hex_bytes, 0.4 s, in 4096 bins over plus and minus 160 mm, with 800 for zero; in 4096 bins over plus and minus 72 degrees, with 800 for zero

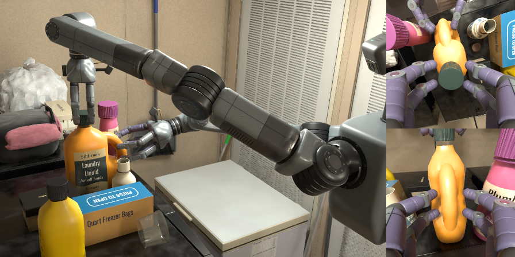R -220 576 1270, -89 26 -37, -38 0 92, 48, tips 22 -34 176, 22 34 176, -22 34 176, -22 -34 176. L -320 445 1217, 0 100 0, 24 0 -97, 53, tips 22 37 176, 22 -36 176, -22 -37 176, -22 36 176. Camera 2014, 1 37 93, 100 -3 0

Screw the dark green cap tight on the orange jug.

8008017FA800800800ADA80080080080080080080080080080080080080280380580680A54EA56800800800800800800800800800800800800
